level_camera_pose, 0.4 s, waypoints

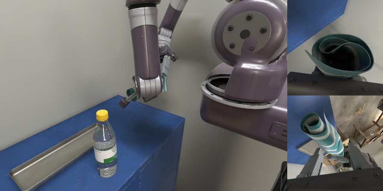R 64 227 706, -16 66 -73, 73 -43 -54, 60. L 1 263 631, -7 44 90, -47 -81 35, 28. Base. Camera 456, 1 42 91, 100 -2 0
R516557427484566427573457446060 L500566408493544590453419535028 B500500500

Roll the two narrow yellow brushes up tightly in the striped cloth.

R527550431458574448580503440060 L501566407517569571427461556019
